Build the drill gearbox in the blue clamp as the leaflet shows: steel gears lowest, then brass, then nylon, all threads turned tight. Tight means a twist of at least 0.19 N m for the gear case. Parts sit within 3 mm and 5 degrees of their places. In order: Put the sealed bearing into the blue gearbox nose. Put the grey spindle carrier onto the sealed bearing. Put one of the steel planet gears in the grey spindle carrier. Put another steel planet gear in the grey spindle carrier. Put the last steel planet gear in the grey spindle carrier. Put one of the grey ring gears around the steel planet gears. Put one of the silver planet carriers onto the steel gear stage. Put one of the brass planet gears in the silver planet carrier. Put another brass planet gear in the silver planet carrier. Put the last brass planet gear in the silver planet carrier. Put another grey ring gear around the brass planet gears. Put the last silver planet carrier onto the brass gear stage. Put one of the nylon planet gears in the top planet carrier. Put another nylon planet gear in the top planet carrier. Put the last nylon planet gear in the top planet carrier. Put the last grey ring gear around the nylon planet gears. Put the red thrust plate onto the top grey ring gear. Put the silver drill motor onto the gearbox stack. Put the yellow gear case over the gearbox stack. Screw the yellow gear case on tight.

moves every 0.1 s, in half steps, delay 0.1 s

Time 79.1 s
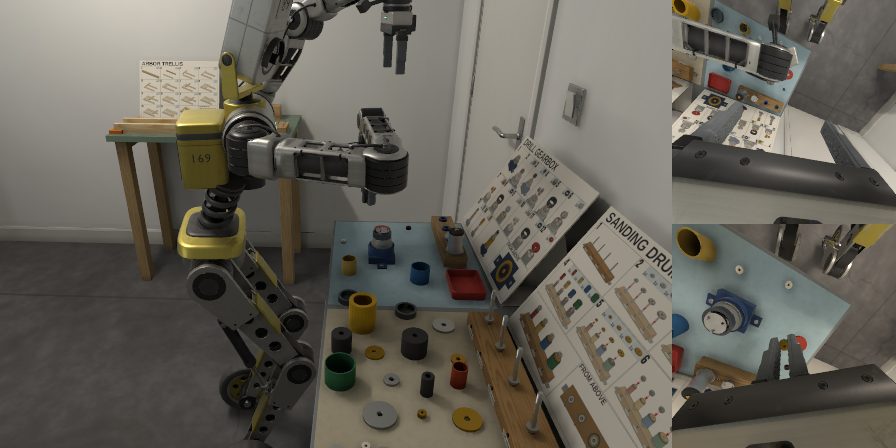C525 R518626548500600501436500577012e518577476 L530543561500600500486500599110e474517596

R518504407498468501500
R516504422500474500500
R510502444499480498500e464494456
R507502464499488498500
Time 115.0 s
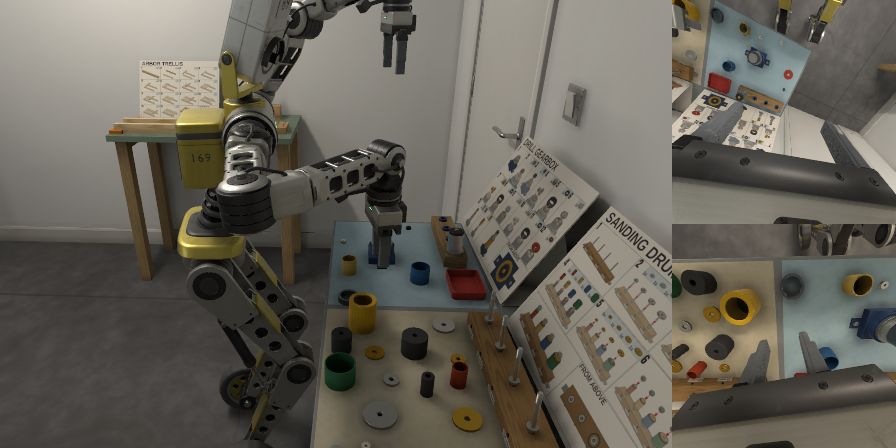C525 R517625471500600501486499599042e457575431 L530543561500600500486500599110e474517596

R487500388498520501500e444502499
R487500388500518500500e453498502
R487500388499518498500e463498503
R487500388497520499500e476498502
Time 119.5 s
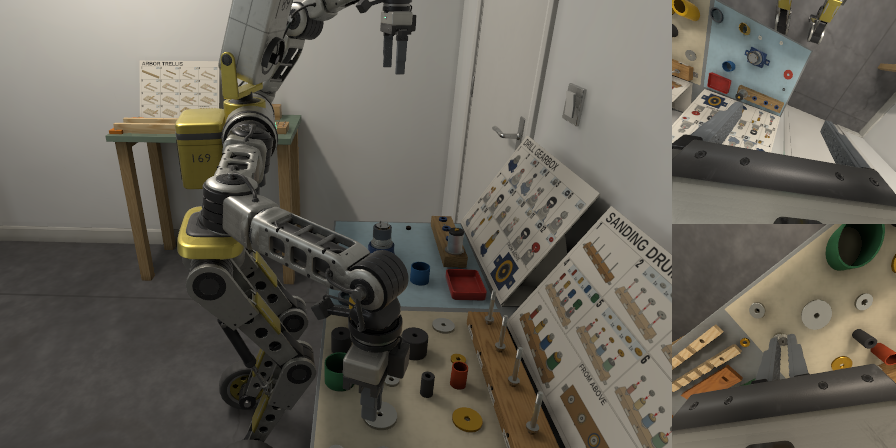C525 R507632383500600500539500592012e453575431 L530543561500600500486500599110e474517596

R519448581501494502500
R524474599500492500500
R526492607502494499500
R527500609503494501500
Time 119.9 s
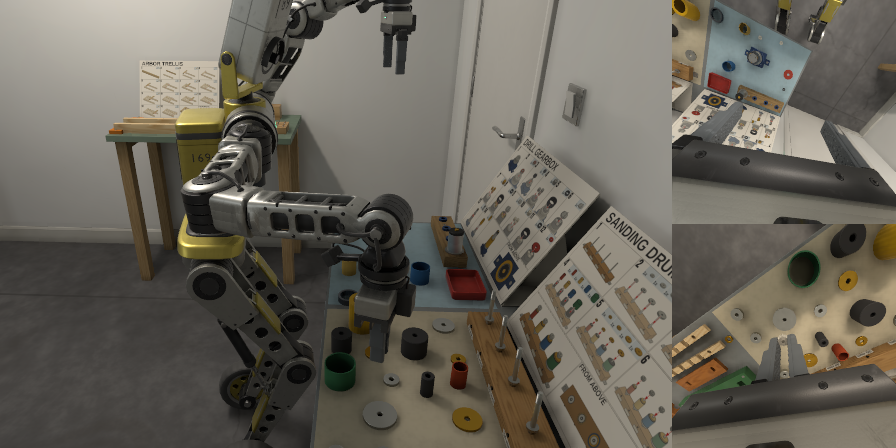C525 R510622398500600499536501593012e446575431 L530543561500600500486500599110e474517596

R526502610503494501500
R526502610503494501500
R525502608503494501500
R527502609503494501500
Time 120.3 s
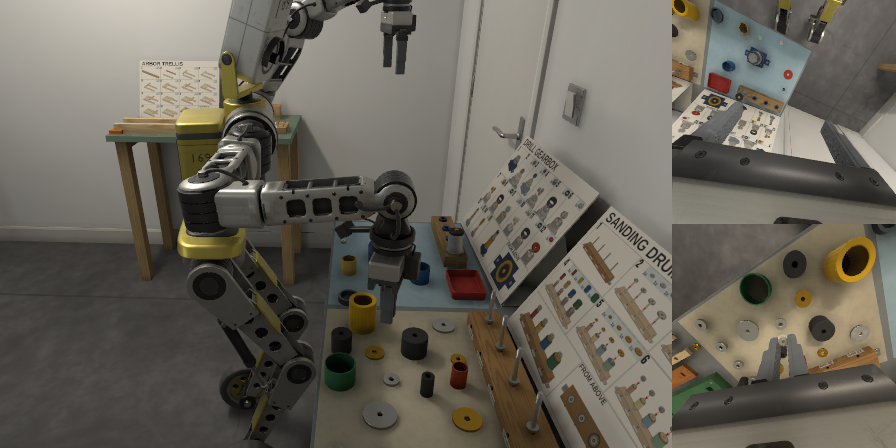C525 R517622424500600499531501595012e445575431 L530543561500600500486500599110e474517596

R527502609502494499500
R526502607500494500500
R524502606501494502500
R525502605503494501500
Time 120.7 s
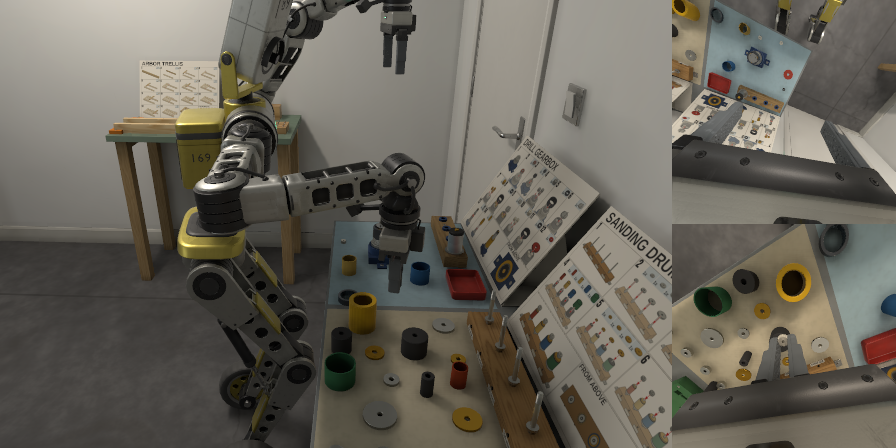C525 R522623446500600499527501596012e451575431 L530543561500600500486500599110e474517596

R526500607502494499500
R525500605500494500500
R525502605500494500500
R525502605502494499500
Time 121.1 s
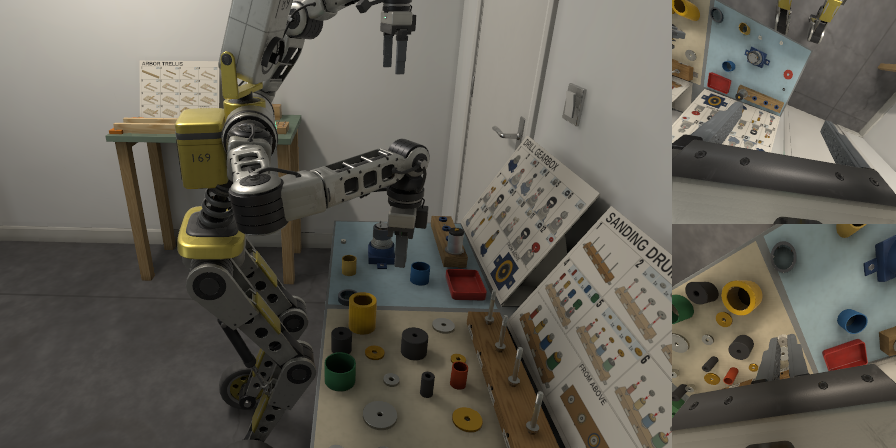C525 R528623469500600499523501597012e464576432 L530543561500600500486500599110e474517596

R525502605502494499500e581500530 Le500502500
R525502605500494500500e585496537
R527500604500494500500
R525502605501494502500
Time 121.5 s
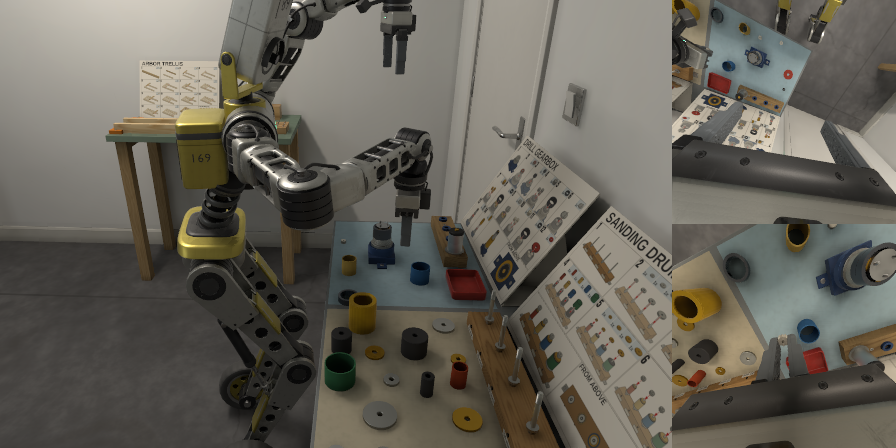C525 R533623492500600499518501598012e482576439 L530542561500600500486500599110e474517596

R523500602502494499500
R521500589502494499500
R518502572
R513502550500498500500
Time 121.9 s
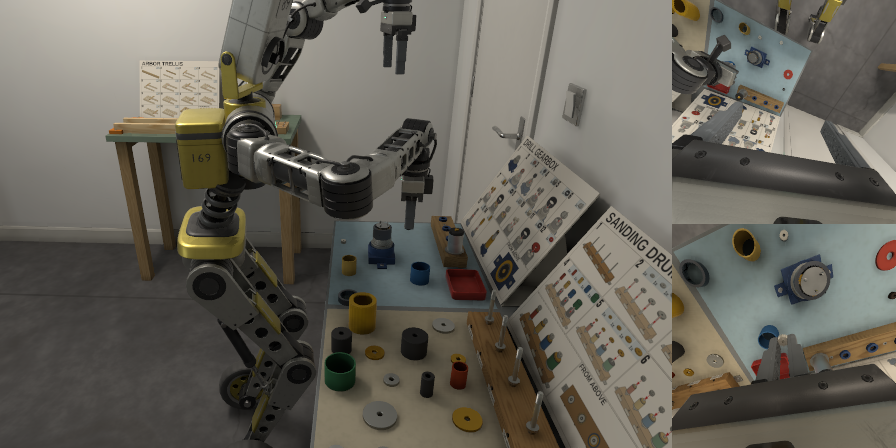C525 R538623512500600500514500599012e499577450 L530543561500600500486500599110e474517596

R507500533
R505500518
R503500510502498499500
hold
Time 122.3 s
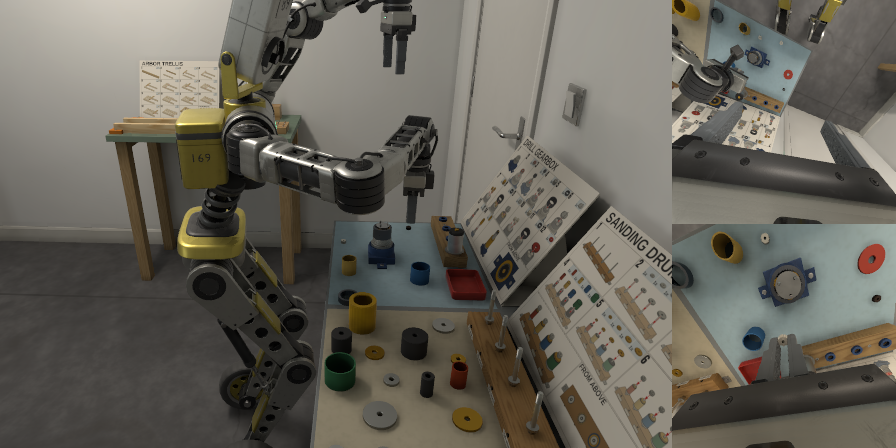C525 R540623519500600500514500599012e505577456 L530543561500600500486500599110e474517596

hold
hold
B496500504
B484500513
B469499524
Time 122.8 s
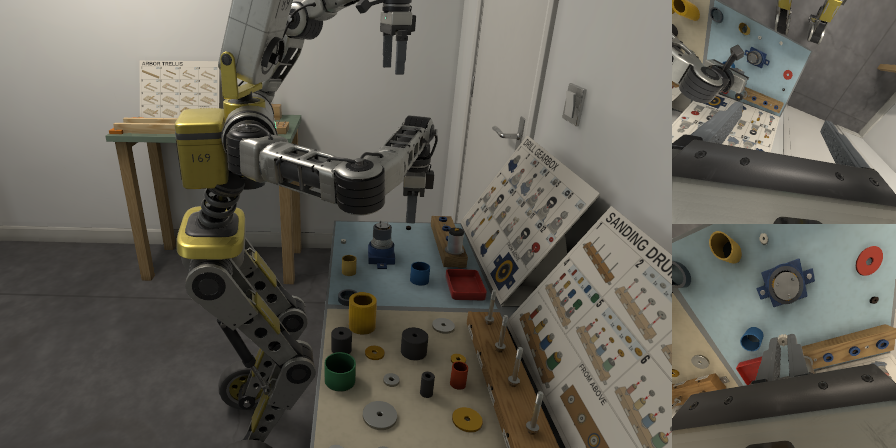C525 R540624519500600500513500599012e505577457 L530543561500600500486500599110e473517596

B462499529
R497498502 B468499525
B483500514
R504504500
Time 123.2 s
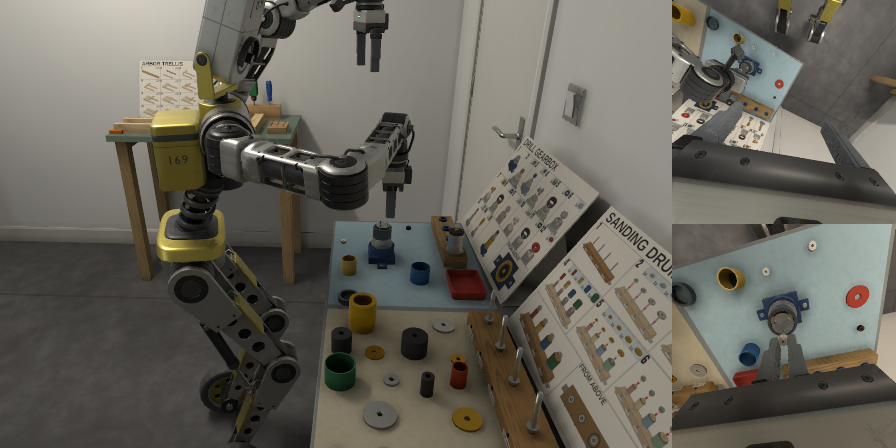C525 R528623526501600500505500600012e499577460 L514542566501600500478500598110e457517597

R503502498
hold
hold
hold
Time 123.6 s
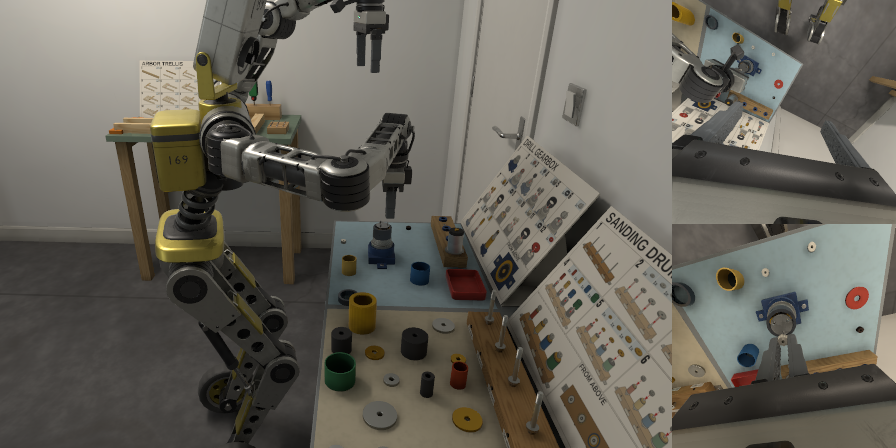C525 R528623526500600500505500600012e499577460 L515543567500600500478500597110e456517597

hold
R500512500
R500524500
R500524500
R500516500
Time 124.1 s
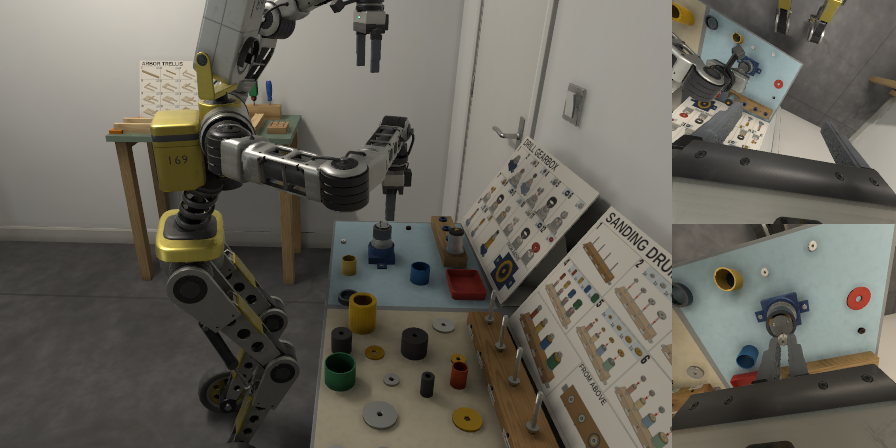C525 R528626526500600500505500600012e499578460 L515543567500600500478500597110e456517597

R500512500
R500512500
R500508500
hold
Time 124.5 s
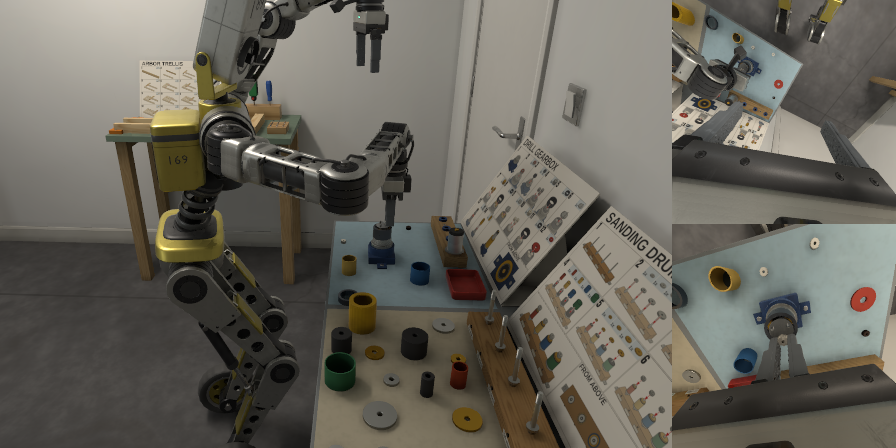C525 R528629526500600500505500600012e499580460 L514543567500600500478500597110e456517597

hold
R500500500500500500510
hold
hold
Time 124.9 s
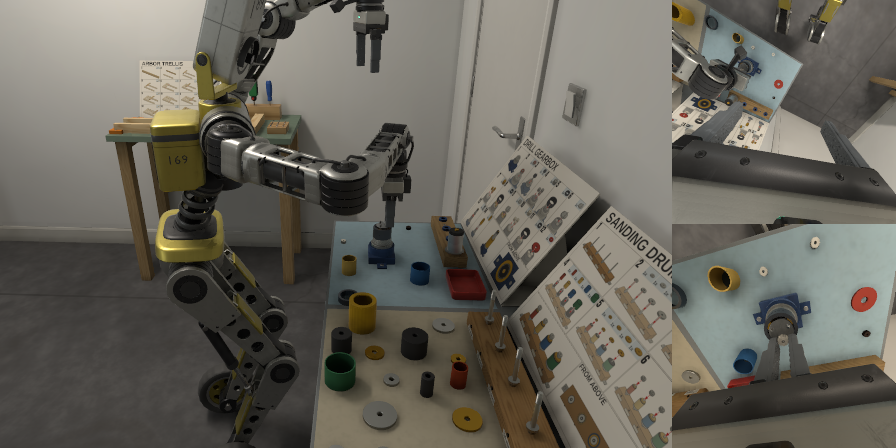C525 R528629526500600500505500600022e499580460 L515543567500600500478500597110e456517597

hold
R500492500
R500478500
R487470498500494500500
R464474497500486500500
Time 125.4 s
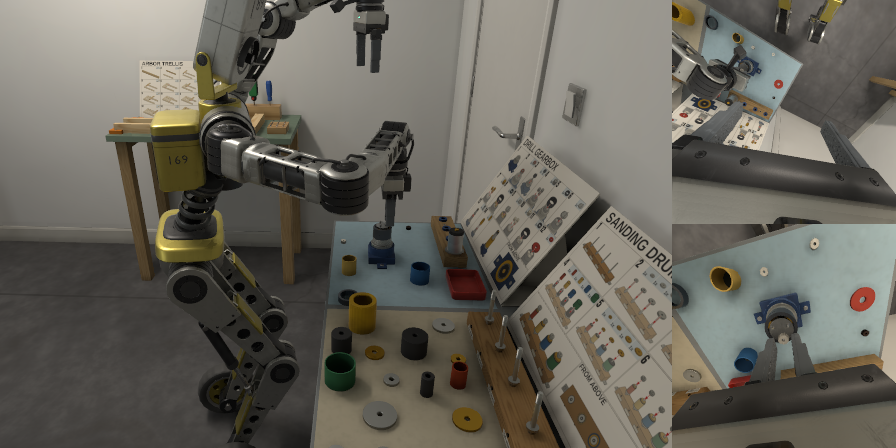C525 R528627526500600500505500600022e499579460 L515543567500600500478500597110e456517597

R439484493500476500500
R419492491500466500500
R414510491500464500500
R423530493501466502500
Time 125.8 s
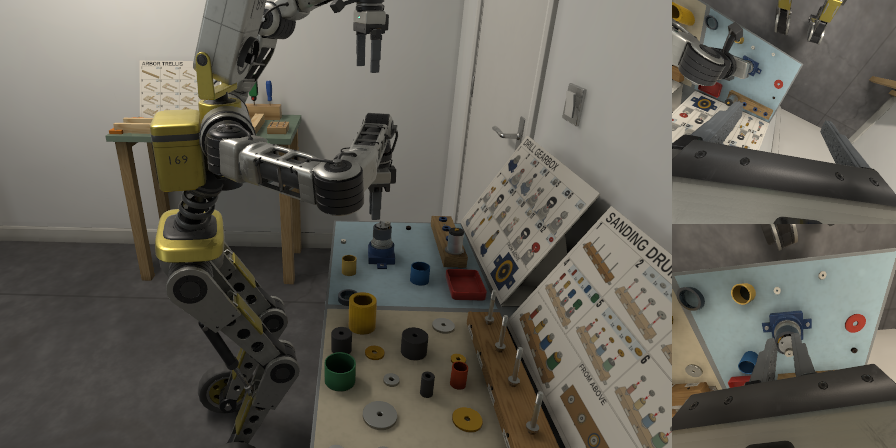C525 R516623525501600500488500599022e495578456 L515543567500600500478500597110e456517597

R444550495499476503500
R470566496e492518493
R487564498500498500500
R495544499
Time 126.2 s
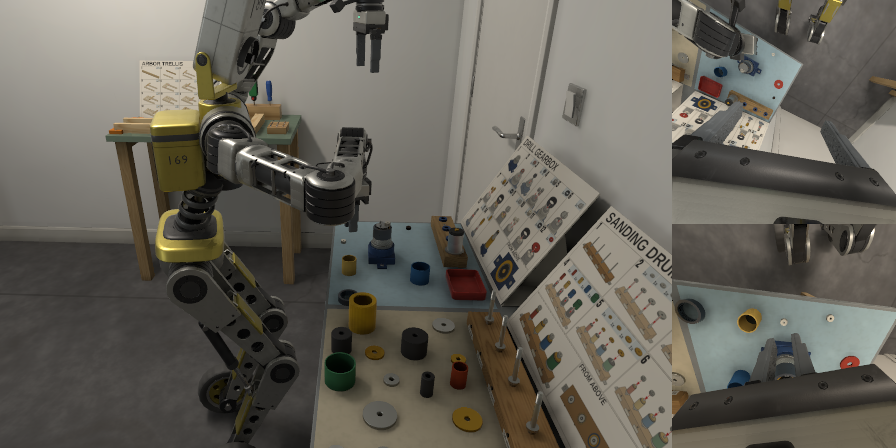C525 R504633524500600500471500596022e492581453 L514543567500600500478500597110e456517597

R500526500
R501514502
R500508500
R500502500
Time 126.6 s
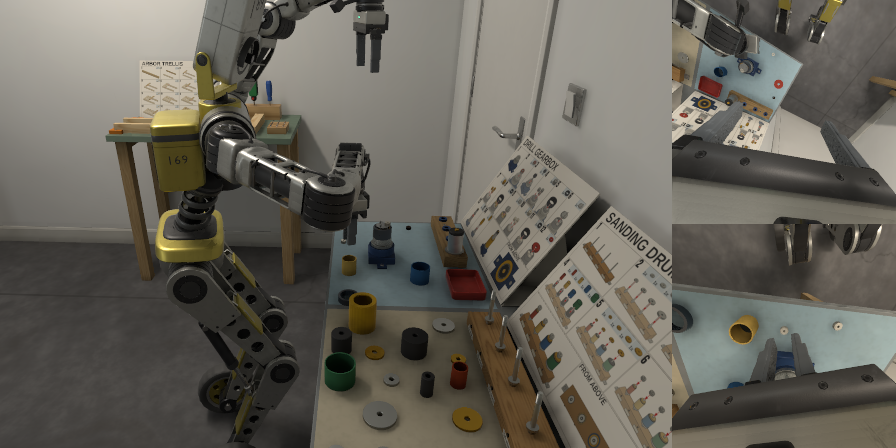C525 R504640524500600500471500596022e491584452 L515543567500600500478500597110e456517597

hold
hold
hold
R502520499
R502542499
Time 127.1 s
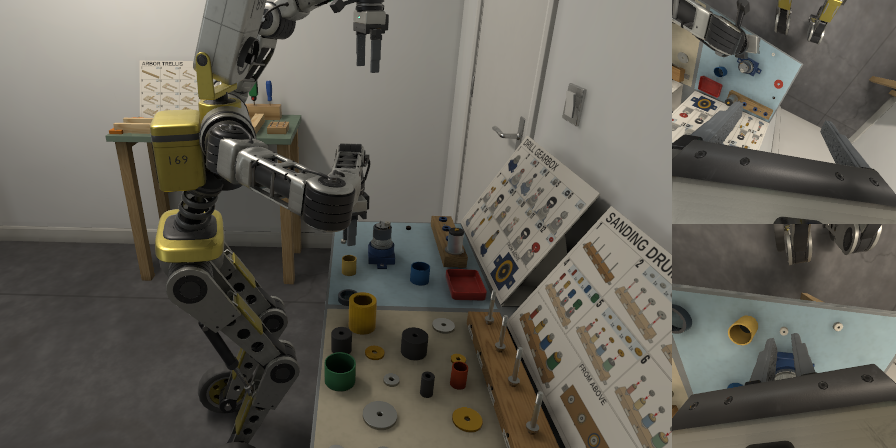C525 R504640523500600500471500596022e491584452 L515543567500600500478500597110e456517597

R500548500
R500542500
R500532500
R500522500
